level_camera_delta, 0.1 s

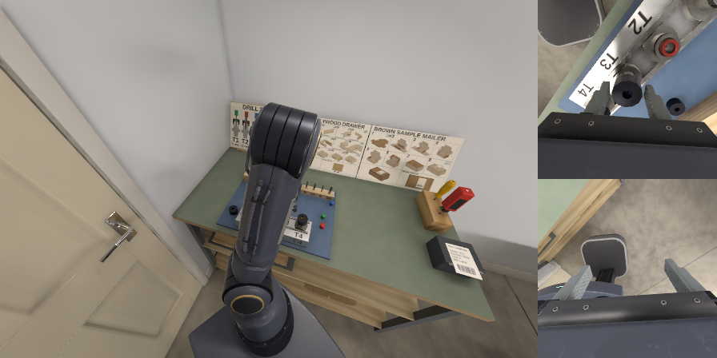R 503 401 -57, 0 100 0, 59 0 -80, 110. L 60 619 422, 0 100 -1, -32 0 95, 51. Base. Head 54 45. Camera 1597, 0 71 71, 100 0 0

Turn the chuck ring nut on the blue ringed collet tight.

R500500500500500500500 L501500500501446500500 B500500500 E499500
